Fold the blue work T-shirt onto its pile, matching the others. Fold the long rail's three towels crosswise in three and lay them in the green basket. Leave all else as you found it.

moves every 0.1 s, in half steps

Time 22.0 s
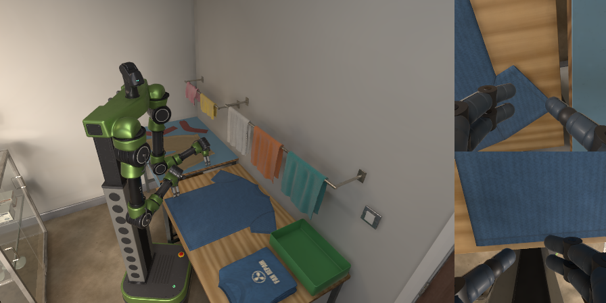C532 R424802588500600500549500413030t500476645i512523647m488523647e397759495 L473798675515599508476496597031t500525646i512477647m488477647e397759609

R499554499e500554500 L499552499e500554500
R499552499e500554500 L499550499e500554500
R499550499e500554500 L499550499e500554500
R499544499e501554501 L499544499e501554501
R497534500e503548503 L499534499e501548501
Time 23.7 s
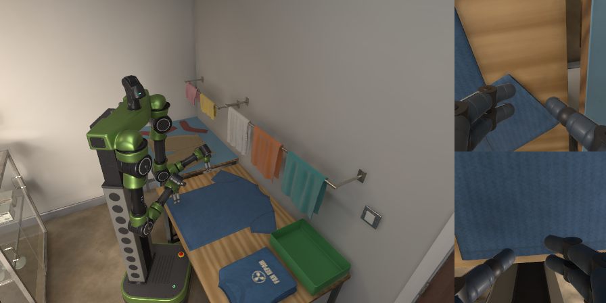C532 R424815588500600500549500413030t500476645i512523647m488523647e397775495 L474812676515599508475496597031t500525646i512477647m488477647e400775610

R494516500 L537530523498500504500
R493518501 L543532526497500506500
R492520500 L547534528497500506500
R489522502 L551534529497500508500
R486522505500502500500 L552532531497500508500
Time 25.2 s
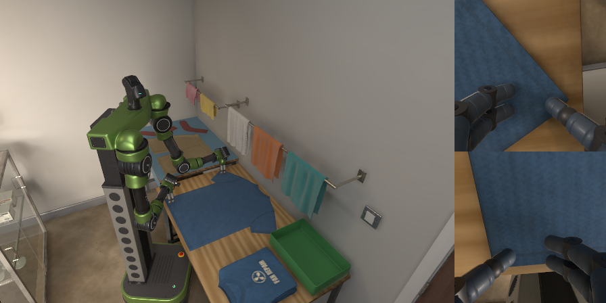C532 R410828603500600499548500412030t500476645i512523647m488523647e401775503 L501829692501600501476499597031t500525646i512477647m488477647e431771629

R483512523
R490506512 L500500500
hold
hold
hold
R499500499 L499500499
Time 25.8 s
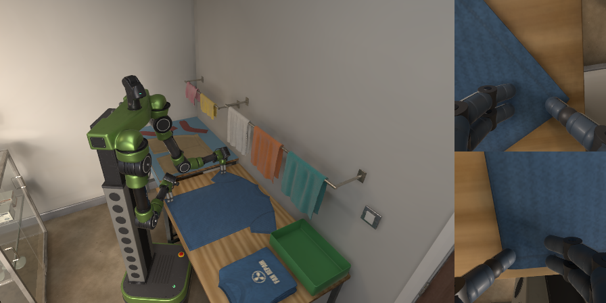C532 R408830606500600500548500412030t500476645i512523647m488523647e402775506 L502830692500600500476500597031t500525646i512477647m488477647e432771630

R497504500 L499502499
R497506500 L499506499
R499506499 L499506499
R499506499 L497506497
R499508499 L497506497
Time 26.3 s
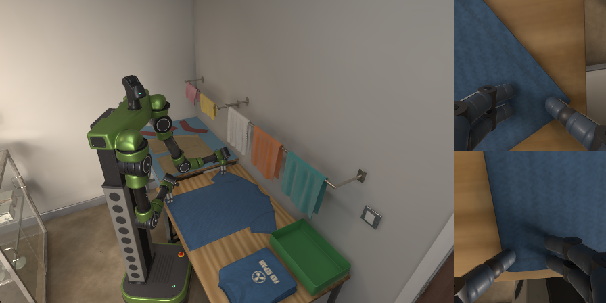C532 R408831606500600500548500412030t500476645i512523647m488523647e402775506 L502831692500600500476500597031t500525646i512477647m488477647e432771630

R499508499 L497506497
R499508499 L499506499
R499508499
Lt500499500
R499506499
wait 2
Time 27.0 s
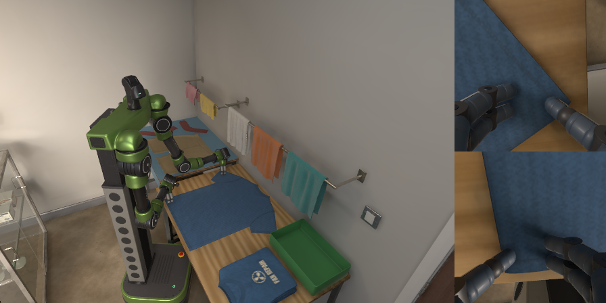C532 R408832606500600500548500412030t500476645i512523646m488523646e402775506 L502832692500600500476500597030t500524646i512477647m488477647e432771630

R499506499500500500500
R499506499496500498500t500500501 L497504500496500498500
R499504499494500497500t500502500i500499500m500499500 L497504500493500498500t500498500i500502500m500502500
Rt500510497i500493498m500493498 Lt500492498i500506499m500506499
R499506496t500518494i500486496m500486496 L497506497t500487496i500510497m500510497
Rt500517494i500486496m500486496 Lt500487496i500510497m500510497
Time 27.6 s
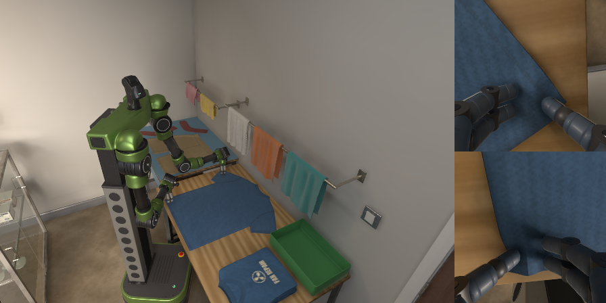C532 R408832606501600497548497412017t500484643i512518645m488518645e402775507 L502832692501600497476503597020t500518644i512481646m488481646e432771631

R499502496t500514494i500487496m500488496 L499502496t500490496i500509497m500509497
Rt500505499i500493499m500493499 L499500496t500497499i500505499m500505499
R497502497t500499502i500499501m500499501 L499502496t500501502i500501501m500501501
R497504497t500495503i500502502m500502502 Lt500504503i500499502m500498502
R500506497t500496503i500503502m500502502 L497502497t500504503i500498502
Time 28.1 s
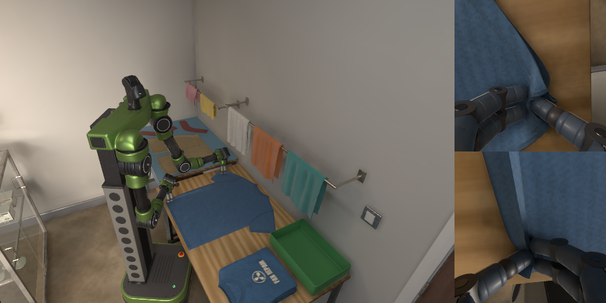C532 R408833606501600497548497412000t500492641i512509643m488509643e402775507 L502832692501600497476503597006t500511642i512488644m488488644e432771631

R500506497t500495503i500503502m500503502 L497504497
Ri500504502
Rt500496502i500504502 Lt500503502i500498501
Rt500496502m500503502 Lm500498501
R499506496t500494502i500505502m500505502 Lt500505502i500497501m500497501
Rt500492502i500507502m500507502 L497506497t500507502i500495501m500496501
R499504496t500491502i500508502m500508502 Lm500495501
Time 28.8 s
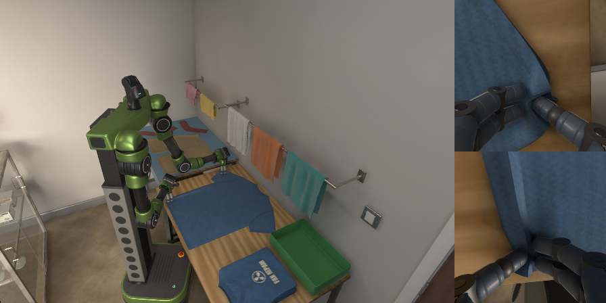C532 R408832606501600498548497412008t500487643i512512645m488512645e402775507 L502832691501600497476503597010t500513644i512486645m488485646e432771631

Rt500492503i500508502m500508502 Lt500508502i500495501
Rt500492503i500507502m500507502 L497504497t500508502i500496501m500496501
Rt500497501i500502501m500502501 Lt500505502i500499501m500499501
Rt500503499i500496499m500496499 Lt500501501
R499506496t500508497i500492498m500492498 L497506497t500494499i500505499m500505499
